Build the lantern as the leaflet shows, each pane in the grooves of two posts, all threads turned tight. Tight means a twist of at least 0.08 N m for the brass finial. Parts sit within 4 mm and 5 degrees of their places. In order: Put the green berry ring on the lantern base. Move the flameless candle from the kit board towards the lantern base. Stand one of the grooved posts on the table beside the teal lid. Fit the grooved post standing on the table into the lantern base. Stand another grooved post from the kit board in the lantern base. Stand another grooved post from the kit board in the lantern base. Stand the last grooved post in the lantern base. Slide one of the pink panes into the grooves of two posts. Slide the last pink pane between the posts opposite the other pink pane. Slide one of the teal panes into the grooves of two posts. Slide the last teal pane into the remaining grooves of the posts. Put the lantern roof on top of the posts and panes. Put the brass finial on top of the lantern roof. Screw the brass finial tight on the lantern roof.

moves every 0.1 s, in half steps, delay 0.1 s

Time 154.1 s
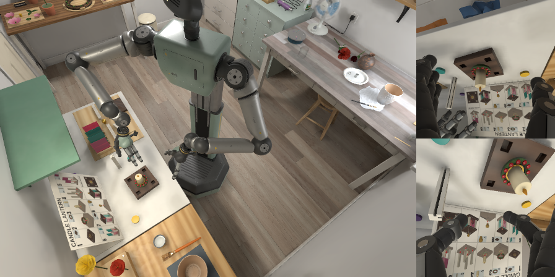C558 R382778396486592464584491446050t500465645i523598633m500533647r477603629e343682472 L453783386451586484525496403126t500576645i523426647m500426647r477426647e566729390

R420496528531540491500
R436512520526530495500
R462520512517518499500i500504496
R481516505509510501500
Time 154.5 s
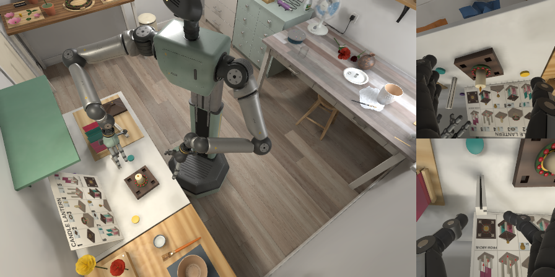C558 R368780402485598485568499427050t500465645i523598633m500533647r477603629e343679470 L453783386451586484525496403126t500576645i523426647m500426647r477426647e566729390

R495508504504504500500
hold
Ri500504496
hold
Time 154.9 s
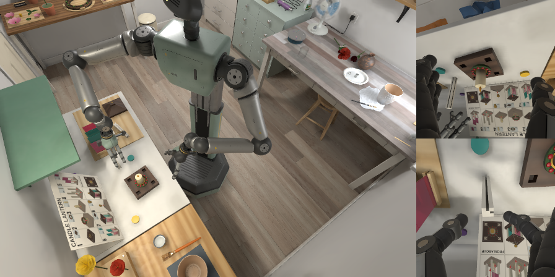C558 R367781402485598486568500426050t500465645i523597634m500533647r477603629e344680469 L453783386451586484525496403126t500576645i523426647m500426647r477426647e566729390

hold
hold
R501498498i500504496
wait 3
R503504499t500503500i500505495m500497500
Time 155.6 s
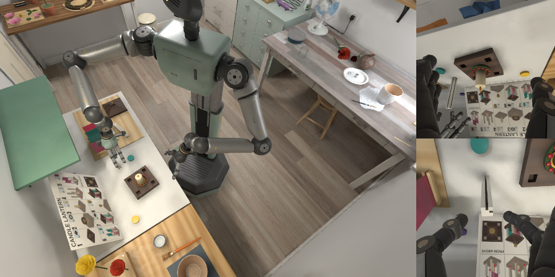C558 R367781401485598486568500426050t500465645i523597634m500533647r477603629e344680468 L453783386451586484525496403126t500576645i523426647m500426647r477426647e566729390

R501510498t500505500m500495500
R499520497500502500500
R500526496t500505500m500495500
R500530496t500505500m500495500
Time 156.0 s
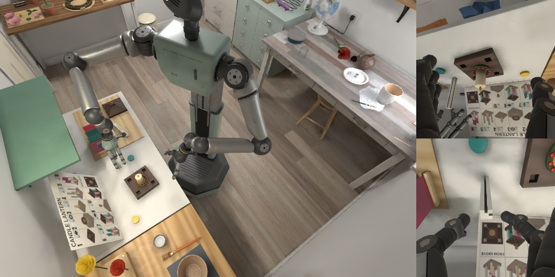C558 R367785400484598486567500426042t500469645i523598634m500528647r477603629e345682467 L453783386451586484525496403126t500576645i523426647m500426647r477426647e566729390

R499526497
R500522500t500502500m500497500
R500514500t500506499i500503497m500491498r500497503
R502506501t500502500i500505496m500499500r500500499
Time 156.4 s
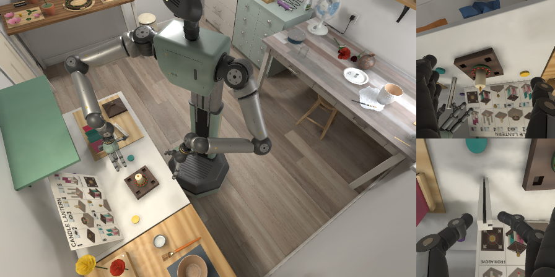C558 R367790400484598486567500426033t500473645i523597634m500523646r477602629e346684466 L453783386451586484525496403126t500576645i523426647m500426647r477426647e566729390

Rt500504500i500504496m500495499r500499501
Rt500499501m500503501r500501499
Ri500504496r500503497
Rt500501500i500504496m500500501r500502498
Rt500505500m500496500r500502498
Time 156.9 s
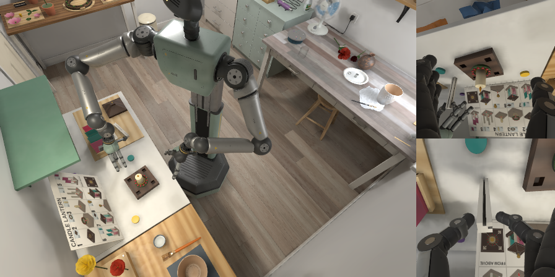C558 R367791400484598486567500426030t500475645i523598633m500523647r477601631e346685466 L453783386451586484525496403126t500576645i523426647m500426647r477426647e566729390

Rm500495500
Rt500505500m500495500
Rt500505500m500495500
Rt500505500m500495500
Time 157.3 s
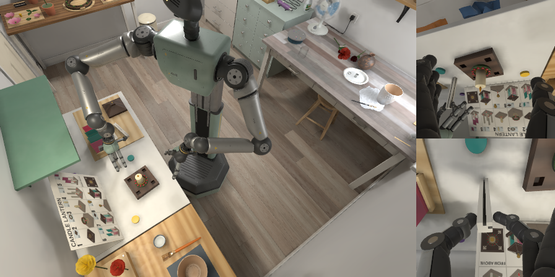C558 R367791400484598486567500426019t500480645i523598633m500517647r477600631e346685466 L453783386451586484525496403126t500576645i523426647m500426647r477426647e566729390

Rt500505500m500495500
Rt500505498i500504496m500492497r500502498
Rt500514494i500502499m500478489r500499500
R501500503t500522489i500498501m500466480r500496503
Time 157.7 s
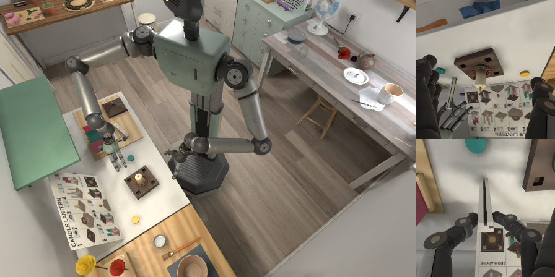C558 R367791400484598486567500426015t500482645i523598633m500515646r477599632e346685466 L453783386451586484525496403126t500576645i523426647m500426647r477426647e566729390

R501498503t500524487i500495504m500464478r500494504
R502492501t500525487i500494505m500464478r500495504
R503482499t500524488i500493505r500497502
R509470501497500501500
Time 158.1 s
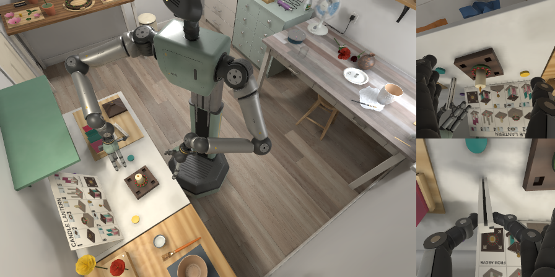C558 R366789400484598486567500426013t500484644i523593637m500515646r477590639e345684466 L453783386451586484525496403126t500576645i523426647m500426647r477426647e566729390

R518460497493500500500i500496503r500499501
R536456487486502501500i500495503r500497502
R553458478480502502500e500490493
R568470469475502503500i500498501r500498501e507502481
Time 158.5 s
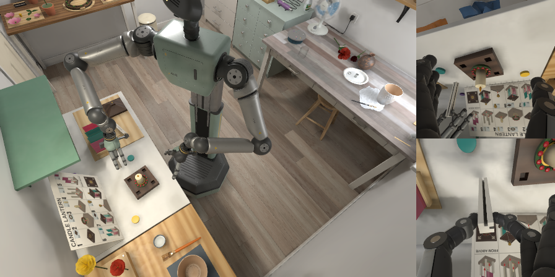C558 R373781397484596477567494426013t500484644i523586642m500515646r477588641e345681467 L453783386451586484525496403126t500576645i523426647m500426647r477426647e566729390

R576484460472502504500i500498501e509514473
R565502462476500502500i500497501r500499500e518522471
R548512468483500501500r500498501
R529512480490500501500i500497501r500496502
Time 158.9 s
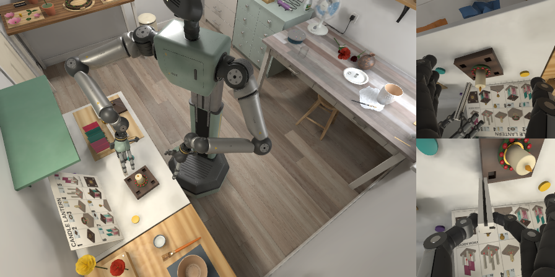C558 R387780388481590461566482427013t500484644i523583643m500515646r477586641e347685461 L454783386451586484525496403126t500576645i523426647m500426647r477426647e566729390

R513508489495500501500i500496502r500496502
hold
Ri500496502r500497502
R501498503498500499500r500497501
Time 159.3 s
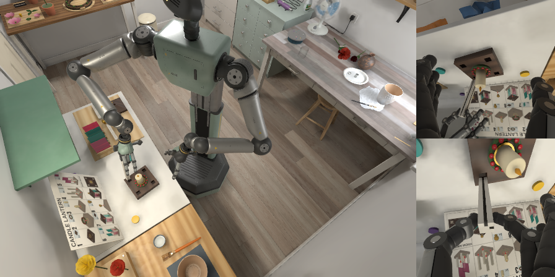C558 R388782386481589459566481428013t500484644i523579645m500515646r477582643e348687460 L453783386451586484525496403126t500576645i523426647m500426647r477426647e566729390

hold
hold
R501500503498502499500m500463478r500498501
R499500502498504496500
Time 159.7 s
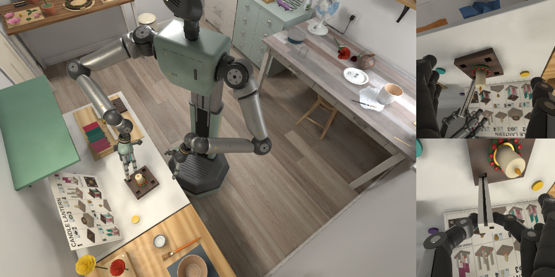C558 R388782386481589458566480427013t500484644i523578645m500515646r477579644e348687461 L453783386451586484525496403126t500576645i523426647m500426647r477426647e566729390

R500504500496502495500
R502510501495502497500
R501514503
R501516503
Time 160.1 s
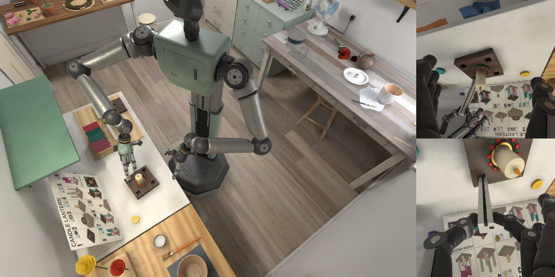C558 R388784386483588456564477427013t500484644i523578645m500515646r477578645e347688463 L453783386451586484525496403126t500576645i523426647m500426647r477426647e566729390

R502514504
R503508507
R502502504505500499500
R502500497510500499500
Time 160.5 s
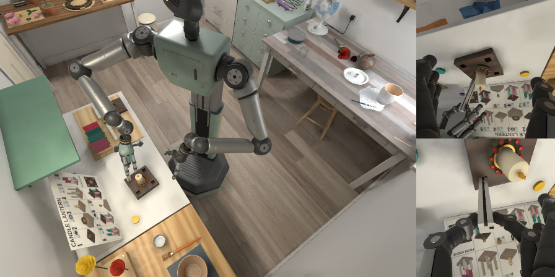C558 R388786387483589458564477426013t500484644i523578645m500515646r477578645e348689463 L453783386451586484525496403126t500576645i523426647m500426647r477426647e566729390

R500498484516500500500
R500498477522500499500
R500500474522500499500
R499502478519500500500
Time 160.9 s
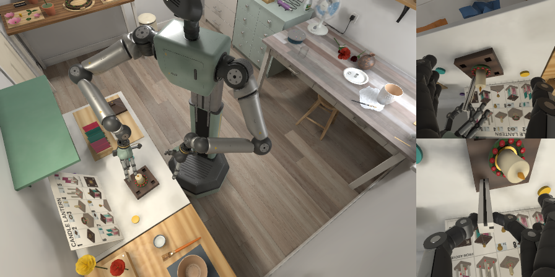C558 R388787382484594470564487424013t500484644i523578645m500515646r477578645e352689453 L453783386451586484525496403126t500576645i523426647m500426647r477426647e566729390

R500500488512500500500
hold
hold
hold
